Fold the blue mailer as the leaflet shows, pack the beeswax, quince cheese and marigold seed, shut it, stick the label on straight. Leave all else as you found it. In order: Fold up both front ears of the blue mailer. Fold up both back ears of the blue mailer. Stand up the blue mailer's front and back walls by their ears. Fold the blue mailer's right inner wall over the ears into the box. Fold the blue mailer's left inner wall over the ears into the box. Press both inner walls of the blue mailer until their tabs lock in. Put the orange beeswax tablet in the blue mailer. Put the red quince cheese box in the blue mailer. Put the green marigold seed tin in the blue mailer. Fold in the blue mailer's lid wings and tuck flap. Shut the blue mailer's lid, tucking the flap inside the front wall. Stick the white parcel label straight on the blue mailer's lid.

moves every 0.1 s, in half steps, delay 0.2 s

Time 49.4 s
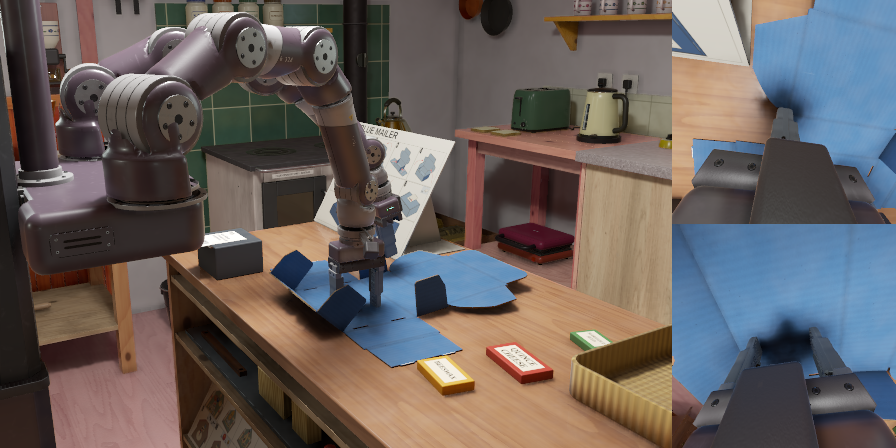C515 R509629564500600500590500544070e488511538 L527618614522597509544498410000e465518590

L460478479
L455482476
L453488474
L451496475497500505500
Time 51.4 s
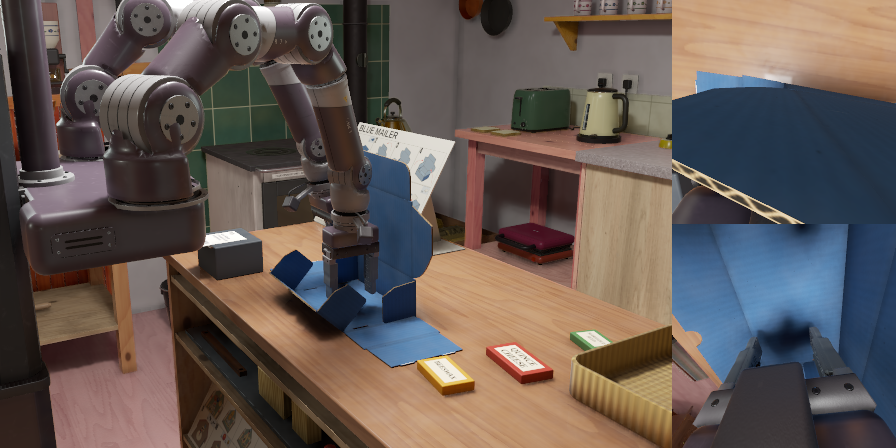C515 R505619560500600501590499544070e485500536 L501613600521598508544498410000e456497584

R489480418
R515492424
R533498457
R537500491
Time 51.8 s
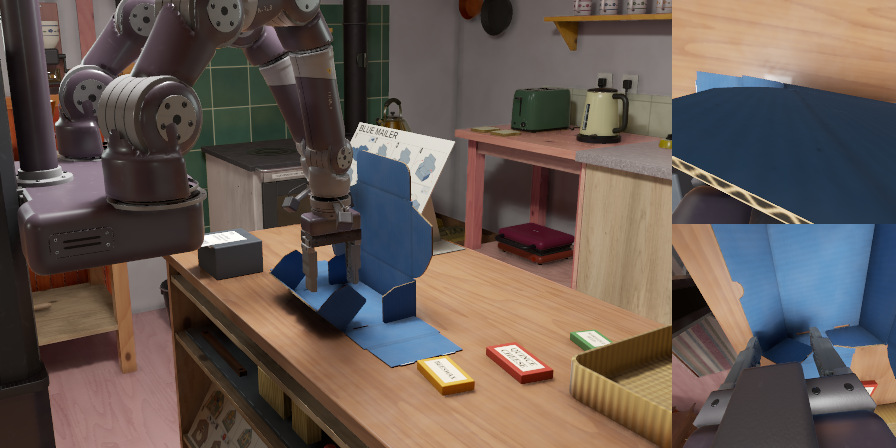C515 R498610544501600501590499544070e483488527 L501613600521597508544498410000e456498584

R536502512
R535504516
R535506518
R535510518
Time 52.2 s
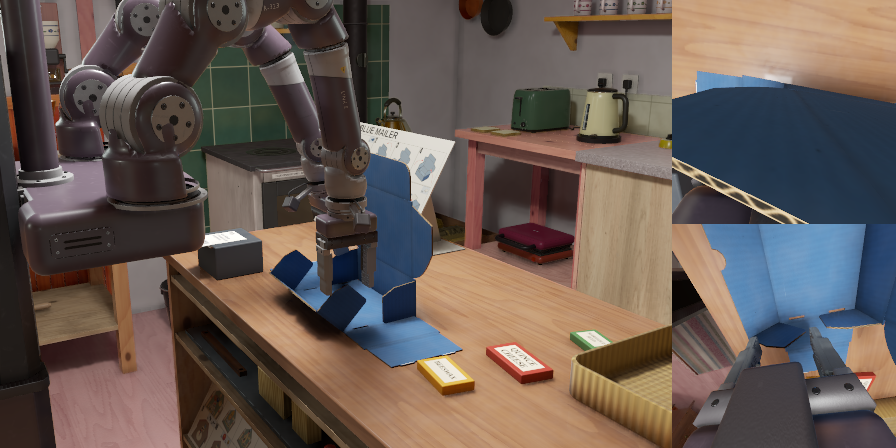C515 R505610540500600501590500544070e487488523 L501613600521598508544498410000e456497584

R536514520
R533518519
R526522514
R519524510
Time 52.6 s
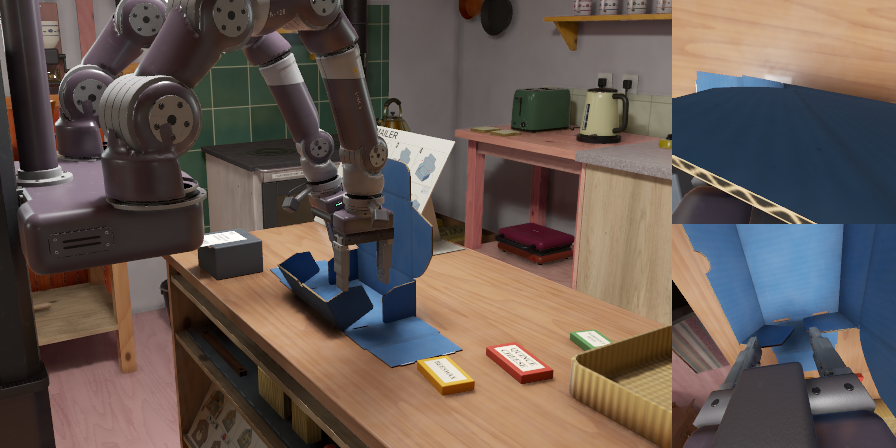C515 R512609544499600500590501544070e490490524 L501613600521597508544498410000e456498584

R516524506 L495518497
R514526505 L495514497
hold
hold
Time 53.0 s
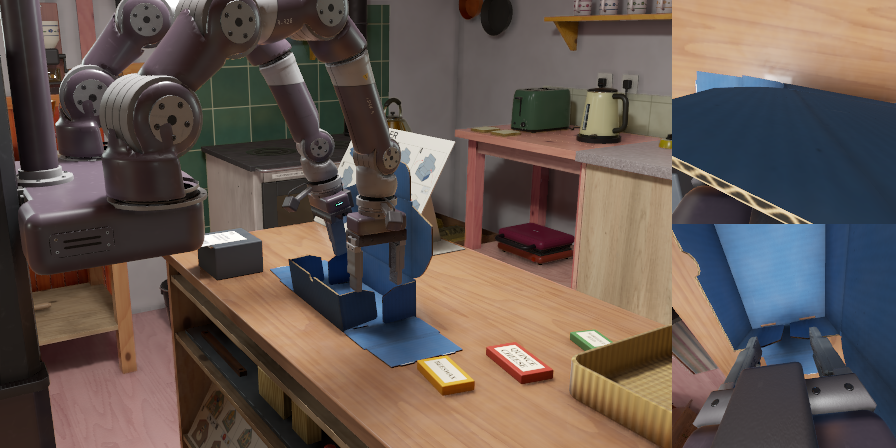C515 R518611547499600500590501544070e492494525 L501613600521597508544498410000e456497584

R495516495
hold
hold
L500502500500500500500
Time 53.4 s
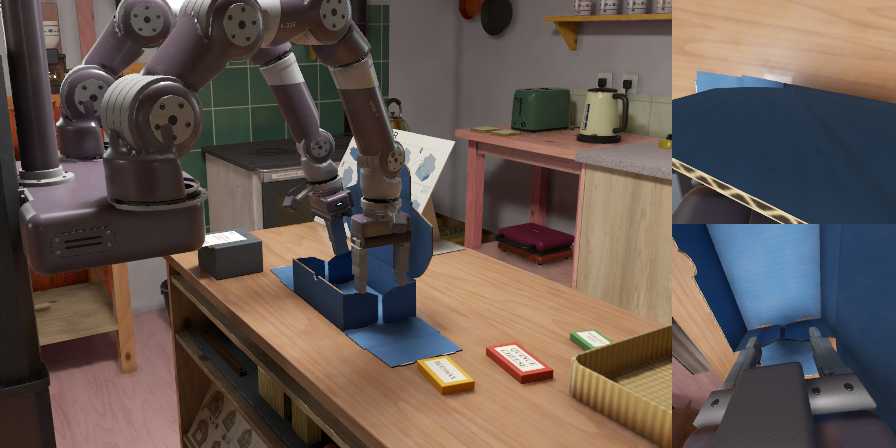C515 R519612548499600500590500544070e493495525 L501613600521598508544498410000e456497584

hold
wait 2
L500502498
hold
hold
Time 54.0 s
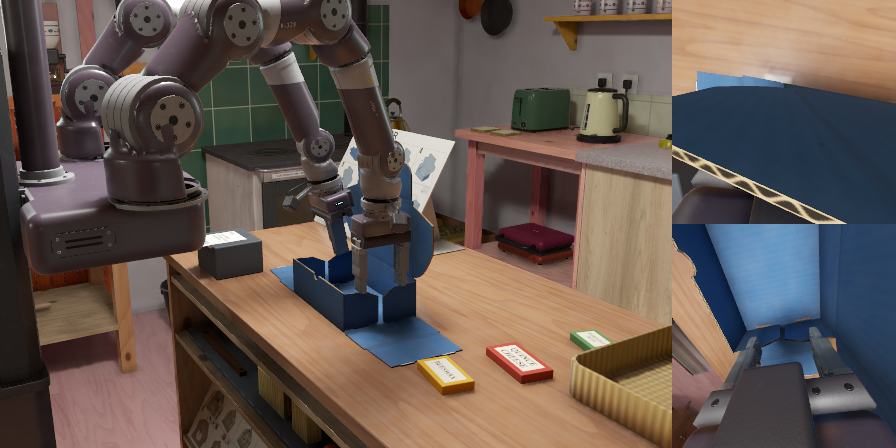C515 R519612548500600500590500544070e493495525 L501612600521598508544498410000e456497584

hold
hold
L498502500500500500536
hold
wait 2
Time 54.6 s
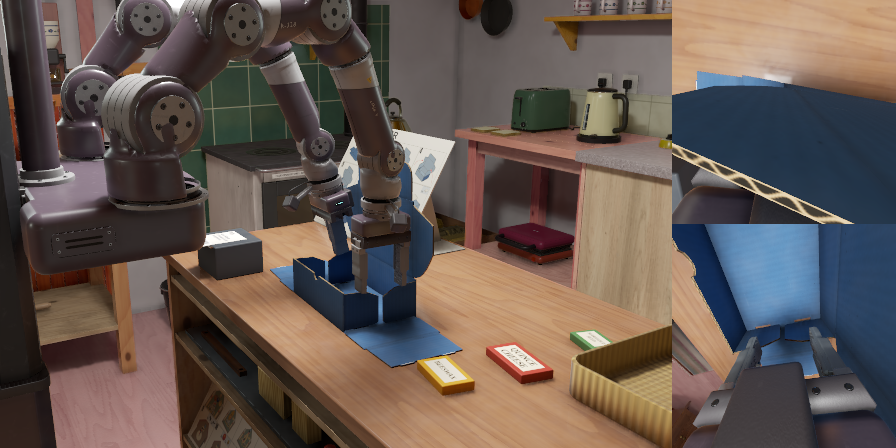C515 R519612548500600500590500544070e493495525 L501612600521598508544498410013e455497584

L497496497499500502500
L488484495497500507500
L478482493495500512500
L467494489491500523500
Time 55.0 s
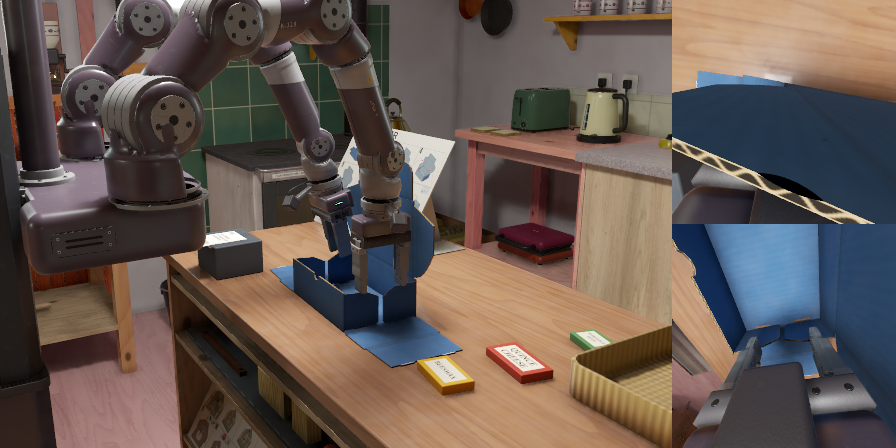C515 R519612548500600500590500544070e493495525 L501612600520598507544498410036e455497584

L464512488490500527500
L473532490492500520500
L482550494496500511500
L491558496499500506500
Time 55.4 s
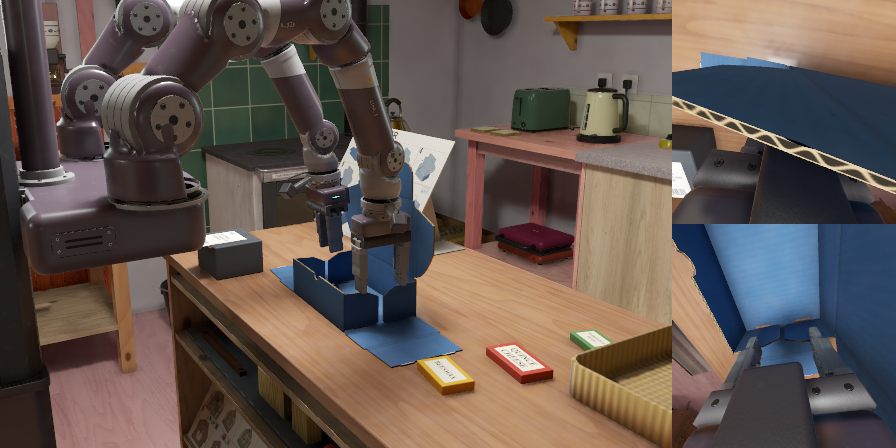C515 R519612548500600501590499544070e493495525 L495610598506600502544499410036e456495584

L498560499
L501562498
L500550498
L498526499
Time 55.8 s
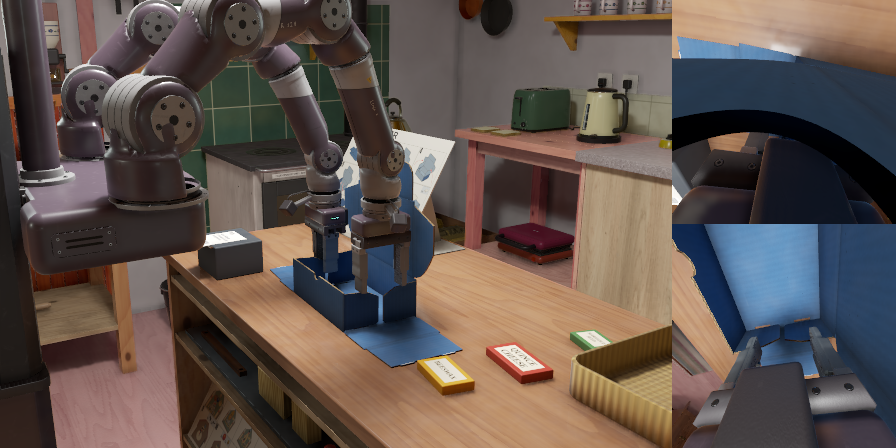C515 R519612548500600501590499544070e493495525 L493622598500600500544500410036e460505586

hold
hold
hold
hold
